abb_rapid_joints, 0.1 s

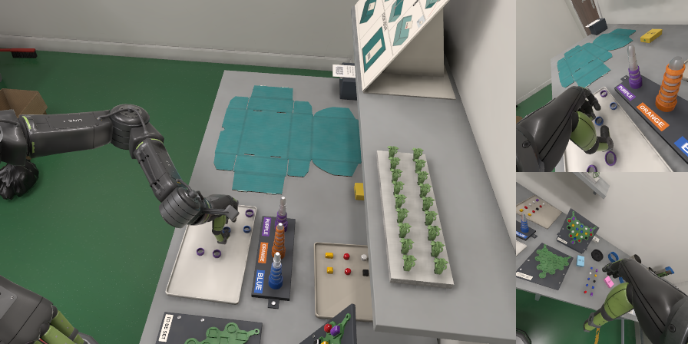R joints 120 36 -81 109 -94 96 -108, 444 -102 334, 0 0 -100, 100 0 0, 96, tips 15 -12 123, 21 106 124, 4 106 125, -13 107 122, -28 104 102. L joints 65 52 -72 99 36 -108 133, 519 377 33, 25 5 -97, 0 -100 -5, 20, tips 17 -22 106, 17 -71 107, 6 -44 74, -10 -40 66, -22 -40 59. Torso joints 347. Base. Camera 787 -288 913, -21 69 -69, 95 30 1
T_ROB_R: MoveAbsJ [119.9,36.1,-81.3,109.2,-93.9,96.2,-107.5], vmax, fine, tool0;
T_ROB_R: g_MoveTo 96.0;
T_ROB_R: Set_thumb [15.0,-12.0,123.1];
T_ROB_R: Set_index [21.1,105.6,124.2];
T_ROB_R: Set_middle [4.0,106.3,125.3];
T_ROB_R: Set_ring [-12.5,106.7,121.6];
T_ROB_R: Set_little [-28.1,104.4,102.2];
T_ROB_L: MoveAbsJ [64.8,51.6,-72.4,99.0,35.8,-108.1,133.3], vmax, fine, tool0;
T_ROB_L: g_MoveTo 20.1;
T_ROB_L: Set_thumb [17.0,-22.4,106.2];
T_ROB_L: Set_index [16.9,-71.5,107.5];
T_ROB_L: Set_middle [6.2,-43.5,74.0];
T_ROB_L: Set_ring [-10.0,-40.2,65.7];
T_ROB_L: Set_little [-21.5,-39.7,58.8];
Set_torso [347.3];
Set_base [0.0,0.0,0.0];

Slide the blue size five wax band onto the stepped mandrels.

T_ROB_R: MoveAbsJ [119.9,36.1,-81.3,109.1,-93.9,96.2,-107.6], vmax, fine, tool0;
T_ROB_L: MoveAbsJ [62.6,54.2,-72.7,100.5,35.8,-106.5,134.7], vmax, fine, tool0;
T_ROB_L: g_MoveTo 20.5;
T_ROB_L: Set_thumb [17.0,-22.5,106.1];
T_ROB_L: Set_index [17.1,-72.3,107.6];
T_ROB_L: Set_middle [5.7,-43.5,73.6];
T_ROB_L: Set_ring [-10.0,-40.2,65.8];
T_ROB_L: Set_little [-21.3,-38.8,59.5];
Set_base [0.0,-0.1,0.0];
